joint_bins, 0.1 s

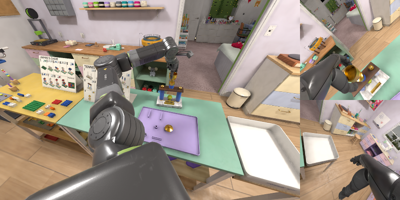R joints 97 50 -62 113 -107 100 -124, 456 -209 381, 0 0 -100, 100 0 0, 96, tips 15 -12 123, 21 106 124, 4 106 125, -13 107 122, -28 104 102. L joints 121 89 -110 96 65 -75 49, 429 589 262, 0 -1 -100, -76 -65 0, 58, tips 15 -10 125, 24 -84 125, 6 -83 125, -10 -40 65, -22 -39 59. Torso joints 335. Base. Head 66 42. Camera 32 78 612, 29 67 -68, 91 -41 -1

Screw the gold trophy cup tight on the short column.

129 128 128 128 128 128 128 255 128 128 128 128 128 128 128 128 128 128 128 128 128 128 128 127 115 124 121 126 107 168 155 128 128 128 128 128 128 128 128 128 128 128 128 128 128 128 127 128 128 128 128 128
